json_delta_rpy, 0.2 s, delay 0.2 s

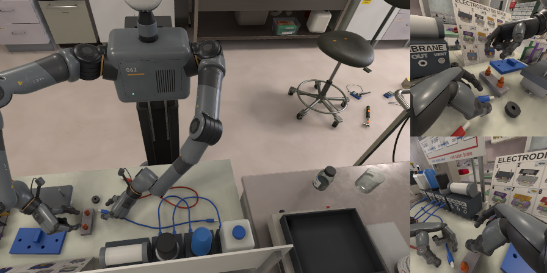R 490 -324 953, -18 65 -74, 97 25 -1, 19, tips 26 20 124, 26 72 125, 6 40 65, -13 38 59. L 429 -230 872, -20 -65 -73, -96 29 1, 19, tips 26 -21 124, 26 -72 125, 6 -40 65, -13 -38 59. Base. Camera 918 36 1937, -61 14 -78, 15 99 6

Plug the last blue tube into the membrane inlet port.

{"left": {"position": {"x": 0.6, "y": 0.2, "z": -2.4}}}
